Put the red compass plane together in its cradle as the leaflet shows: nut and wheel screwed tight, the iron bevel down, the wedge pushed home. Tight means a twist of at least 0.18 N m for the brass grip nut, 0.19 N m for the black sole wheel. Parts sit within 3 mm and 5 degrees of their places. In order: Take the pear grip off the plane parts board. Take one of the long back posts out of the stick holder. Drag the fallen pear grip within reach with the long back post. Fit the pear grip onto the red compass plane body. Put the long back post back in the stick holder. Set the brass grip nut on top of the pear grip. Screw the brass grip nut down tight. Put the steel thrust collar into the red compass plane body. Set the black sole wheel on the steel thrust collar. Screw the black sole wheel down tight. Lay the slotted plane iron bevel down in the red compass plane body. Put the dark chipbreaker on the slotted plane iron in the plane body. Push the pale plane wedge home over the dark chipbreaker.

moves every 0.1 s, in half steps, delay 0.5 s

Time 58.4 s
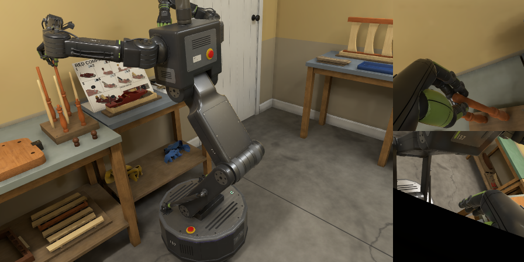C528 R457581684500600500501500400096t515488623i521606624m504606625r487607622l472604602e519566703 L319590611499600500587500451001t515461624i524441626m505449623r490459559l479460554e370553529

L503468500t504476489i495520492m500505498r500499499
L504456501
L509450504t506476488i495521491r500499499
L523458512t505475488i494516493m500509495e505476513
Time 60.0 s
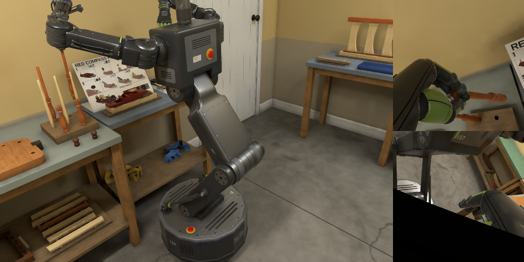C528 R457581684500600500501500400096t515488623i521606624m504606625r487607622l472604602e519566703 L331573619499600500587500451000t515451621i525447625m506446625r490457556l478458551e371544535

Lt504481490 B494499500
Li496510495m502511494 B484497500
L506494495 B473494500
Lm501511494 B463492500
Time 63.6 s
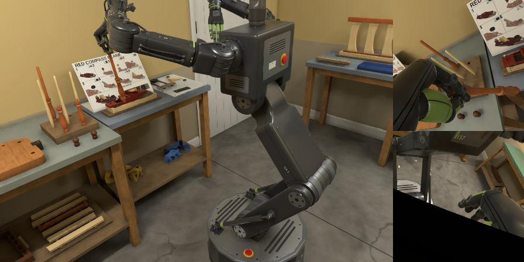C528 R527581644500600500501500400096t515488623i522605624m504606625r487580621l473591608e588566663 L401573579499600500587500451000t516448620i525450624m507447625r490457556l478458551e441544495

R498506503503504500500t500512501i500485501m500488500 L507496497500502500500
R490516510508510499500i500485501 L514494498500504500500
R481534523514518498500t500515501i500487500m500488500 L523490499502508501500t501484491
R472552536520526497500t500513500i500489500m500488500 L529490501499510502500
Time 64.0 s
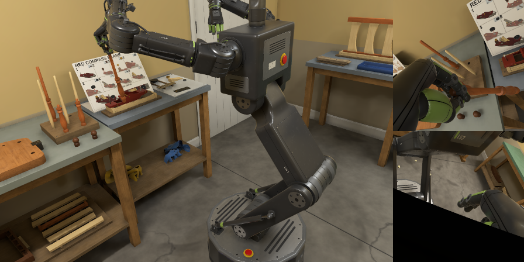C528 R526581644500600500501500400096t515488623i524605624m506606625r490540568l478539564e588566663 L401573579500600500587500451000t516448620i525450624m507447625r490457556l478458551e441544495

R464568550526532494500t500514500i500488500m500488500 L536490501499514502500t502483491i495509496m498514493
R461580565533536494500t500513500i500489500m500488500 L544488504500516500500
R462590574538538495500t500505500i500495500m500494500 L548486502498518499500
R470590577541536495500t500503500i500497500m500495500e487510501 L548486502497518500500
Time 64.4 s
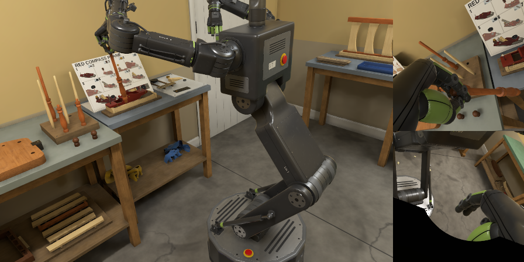C528 R525584646501600504496504400080t515499624i524591625m506596625r490540567l479539560e588566663 L403572579499600499586500449000t516449619i526451624m507447624r490457556l478458551e441544495

R476590581543534494500t500499500i500499500m500499500 L550486502499518502500
R481586585546532494500t500506499i500496499m500496499r500500498l500501498 L550488502500518500500
R488586585552530493500t500499500i500499500m500499500r500500499l500500499 L549488500498518499500
R493586589556526493500t500507499i500496499m500496499r500500499l500500499 L549488500497518500500
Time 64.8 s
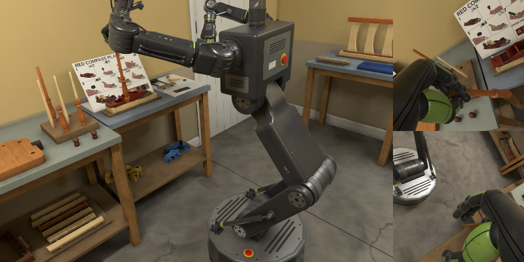C528 R516602661510596526469528409050t515515624i524578625m506581625r490540567l479539560e585570663 L412570580499600498579500439000t515449620i525450624m504450624r490457556l478458551e441543492

R501582594565522492500t500499500i500501500m500499500r500500501l500500501 L550488502497518500500e504488498
R505578597573518491500i500501500 L550488502498518499500
R507568593584512489500 L552488500500518500500
R507554583594504486500 L551490497499518502500
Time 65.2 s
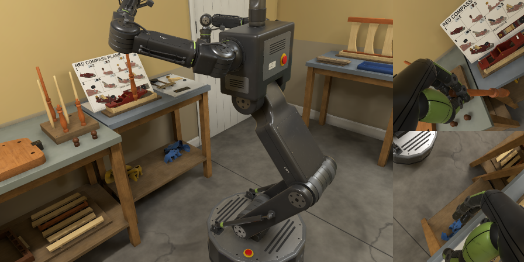C528 R512619678523584549453554430046t515517624i524576625m506578625r490540566l479539559e583572663 L421568581498600498571500430000t515449620i525450624m504449624r490457556l478458551e442543491

R498532558596492485500 L551488497497518500500
R489512526596482483500e449544478 L551486497498518499500
R472498487595474484500e444548472 L551486497500518500500
R456490451593464487500e443552467 L551488497500518500500
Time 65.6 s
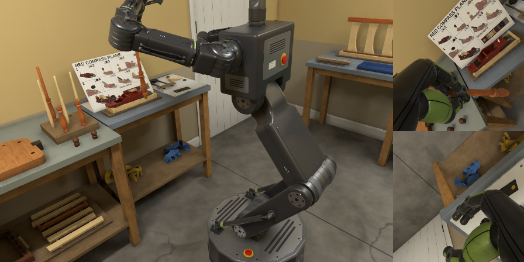C528 R513636700539549578450582473044t515517624i524576625m506577625r490540566l478539560e577578662 L432566581497600497561499421000t515449620i525450624m504450624r490457556l478458551e442541491

R445488419583458490500e445550463 L551490497497518500500i496510495
R442490399572456492500e455554460 L551488497497518500500
R444496389561456494500e479566460 L552488496498518499500
R452498385551458494500e497572463 L552488496498518499500
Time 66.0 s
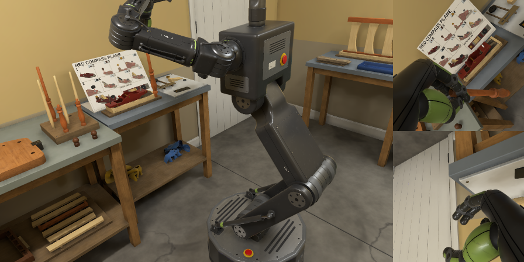C528 R511640712535482592460586532045t515517624i524576625m506577625r490540566l478539560e568588658 L443564581496600496549499413000t515449620i525450624m504449624r490457556l478458551e443540491

R459502382544462497500e507568463 L552488496499518502500
R463504380540462499500e510564463 L552488496499518502500
R468508379537462500500e510556463 L550490496498516499500
R476508379534462500500e506546465 L540490496498514499500
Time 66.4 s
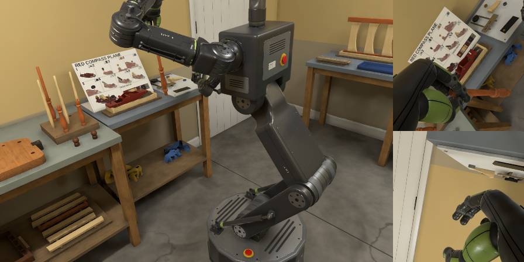C528 R498637694507431572449560562045t515517624i524576625m506577625r490540566l478539560e557598651 L454562581494600495537497407000t515449620i525451624m504449624r490457556l478458551e444538492

R481510376532462500500e506542467 L531492498500512500500
R486510375529464501500e507540466 L524494497500508500500
R492510377526464501500e500532468 L517494497500506500500
R497510377526464501500e499528470 L512494497
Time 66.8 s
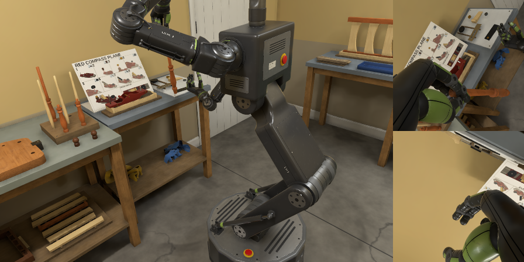C528 R487637664487411544430540559045t515517624i524576625m506577625r490540566l478539560e558616641 L466560580493600495523496403000t515449620i525451624m504449624r490457556l478458551e445535493

R503514375525464503500e498526469 L508498499
R508514375524464505500e500528468
R511512388521468505500e501524471
R515508407517474504500e505520476
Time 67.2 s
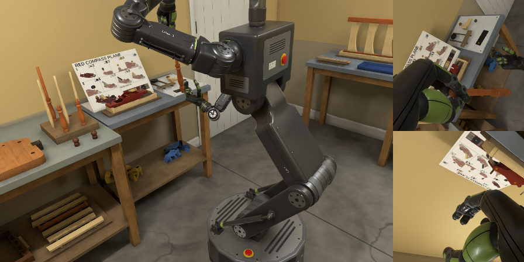C528 R484639640480405523416529547045t515517624i524576625m506577625r490540566l478539560e559622636 L471559580493600495517496401000t515449620i525451623m504449624r490457556l478458551e445535494

R514506429513478502500e508516481
R511506447510484503500e512516484
R508502464508490503500e509512487
R506500477504494501500
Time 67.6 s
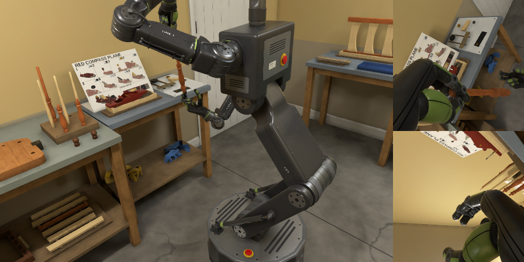C528 R484642612479402500406520527045t515517624i524576625m506577625r490540566l478539560e559628629 L472559579493600495516496401000t515449620i525451623m504450624r490457556l478458551e445534494

R505500489503496500500
R503500495
hold
hold
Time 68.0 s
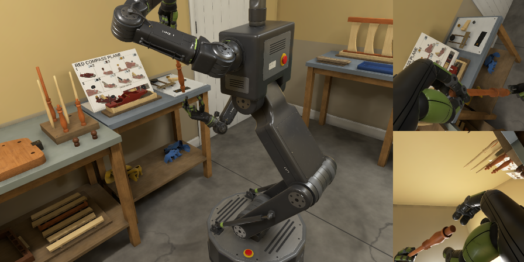C528 R487643597482402489402516514045t515517624i524576625m506577625r490540566l478539560e561632625 L472559579493600495516496401000t515449620i525451623m504449624r490457556l478458551e445534494

R490492500499500504500
R478486499501500508500
R468478500502498511500
R463474500500498510500
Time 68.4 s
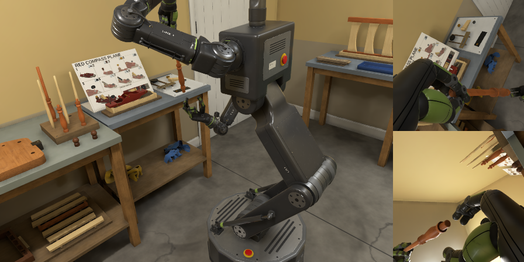C528 R487644595482402487402516512045t515517624i524576625m506577625r490540566l478539560e561633624 L472559579493600495516496401000t515449620i525451623m504449624r490457556l478458551e445534494

R467468498500498510500
R475462497500498507500
R488456496499500504500
R496454495
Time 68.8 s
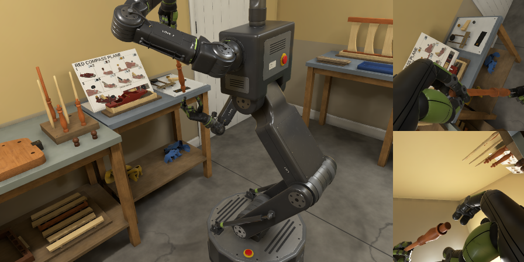C528 R484642595486402486401512512045t515517624i524576625m506577625r490540566l478539560e559633622 L472559579493600495516496401000t515449620i525451623m504449624r490457556l478458551e445534494

R499460494
R501468496
R502476497
R502482497
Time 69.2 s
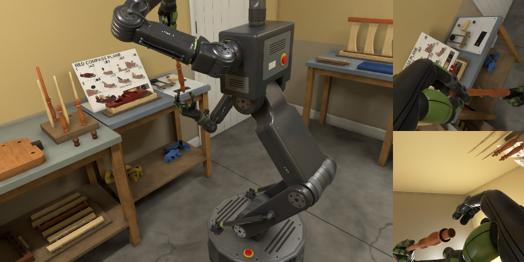C528 R477633594493401486401505511045t515517624i524576625m506577625r490540566l478539560e553630621 L471559579493600495516496401000t515449620i525451623m504450624r490457556l478458551e445534494

hold
R502496501
hold
hold
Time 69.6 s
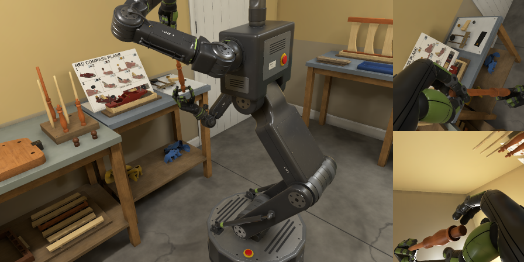C528 R477627593493401486401505511045t515517624i524576625m506577625r490540566l478539560e553628625 L472559579493600495516496401000t515449620i525451623m504449624r490457556l478458551e445534494

R506498502t500504500i500496500m500496500
R508496503
Rt500504500i500496500m500496500
R504498501t500503500i500496500m500496500
